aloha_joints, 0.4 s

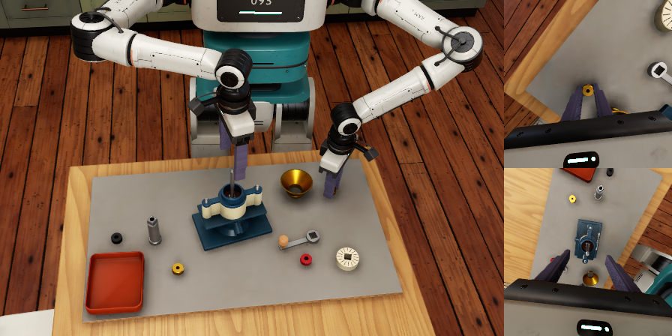R joints 101 24 -93 97 -80 91 -35, 443 -71 259, 0 -1 -100, -95 -31 0, 86. L joints 87 45 -123 119 -111 61 138, 344 197 27, 0 0 -100, 85 -53 0, 26. Torso joints 387. Base. Camera 1342 -95 1254, -66 5 -75, 4 100 3
[1.524, 0.782, -2.154, 2.075, -1.935, 1.059, 2.410, 0.20, 1.755, 0.422, -1.621, 1.698, -1.403, 1.580, -0.609, 0.68, 0.387, 0.000, 0.000, 0.000]

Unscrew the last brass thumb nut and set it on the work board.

[1.518, 0.779, -2.156, 2.069, -1.939, 1.054, 2.410, 0.32, 1.741, 0.422, -1.629, 1.699, -1.417, 1.567, -0.610, 0.68, 0.386, 0.000, 0.000, 0.000]
